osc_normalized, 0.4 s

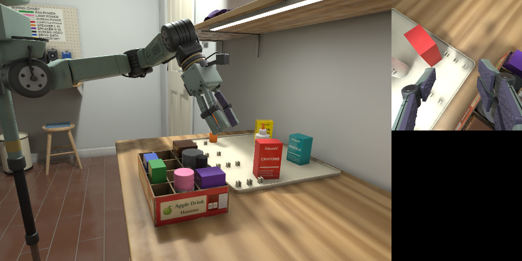R 721 -297 948, 37 -45 -81, -77 -64 0, 59. Base. Camera 495 -831 1082, 26 93 -26, 96 -27 2

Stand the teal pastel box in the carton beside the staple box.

[0.411, 0.073, 0.026, -0.007, -0.017, 0.450, -0.03, 0.000, 0.000, 0.000]
